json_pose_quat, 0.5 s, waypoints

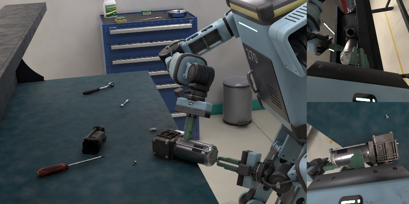R 372 83 85, 31 31 -90, 72 -69 2, 0. L 270 132 3, 71 -70 1, 25 24 -94, 8. Base. Camera 655 1385 697, -13 -93 -34, -99 15 -5
{"right": {"position": [0.372, 0.083, 0.085], "rotation": [0.081, -0.896, -0.383, -0.210], "gripper": 0.000}, "left": {"position": [0.270, 0.132, 0.003], "rotation": [0.388, -0.152, 0.686, -0.596], "gripper": 0.008}, "base": [0.000, 0.000, 0.000]}

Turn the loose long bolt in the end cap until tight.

{"right": {"position": [0.372, 0.083, 0.076], "rotation": [0.080, -0.897, -0.383, -0.205]}, "left": {"position": [0.272, 0.134, -0.001], "rotation": [0.587, 0.132, 0.695, -0.393], "gripper": 0.000}}
